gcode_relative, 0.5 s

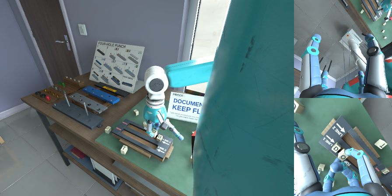R 281 -413 85, -1 -1 -100, 100 -1 -1, 73, tips 0 -104 101, 16 0 125, 0 -17 79, -16 0 125. L 348 -67 477, 0 0 -100, 0 -100 0, 126, tips 0 73 123, 73 0 123, 0 -73 123, -73 0 123. Base. Head -60 32. Camera 121 -78 466, 42 -73 -53, -87 -50 0

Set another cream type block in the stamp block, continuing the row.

T1 G91 G1 X-3.2 Y-6.4 Z-15.6 A0.0 B0.1 C0.4 S72.8
